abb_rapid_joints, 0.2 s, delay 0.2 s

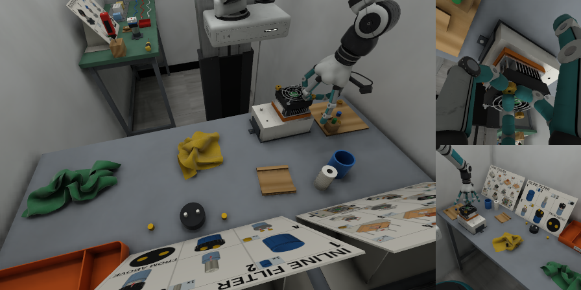R joints -23 34 103 -8 58 138, 500 161 150, -20 -21 -96, -32 -91 26, 16, tips 0 -14 130, 89 -29 145, 10 14 134, -10 13 134, -95 -31 143. Torso joints 774. Base. Camera 979 -235 578, -64 9 -76, 20 98 -6
MoveAbsJ [-23.3,33.8,103.5,-7.5,58.2,138.4], vmax, fine, tool0;
g_MoveTo 15.8;
Set_thumb [0.0,-14.1,130.0];
Set_index [89.3,-29.5,144.7];
Set_middle [10.0,13.9,133.5];
Set_ring [-9.8,13.3,133.5];
Set_little [-94.9,-30.6,143.3];
Set_torso [774.0];
Set_base [0.0,0.0,0.0];

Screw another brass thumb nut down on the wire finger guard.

MoveAbsJ [-23.3,33.9,103.6,-7.7,58.2,166.6], vmax, fine, tool0;
g_MoveTo 14.6;
Set_thumb [0.0,-14.5,130.0];
Set_index [89.0,-29.4,144.8];
Set_middle [9.7,14.6,133.5];
Set_ring [-9.7,13.9,133.1];
Set_little [-95.8,-30.7,143.3];
Set_base [0.2,-0.2,0.0];
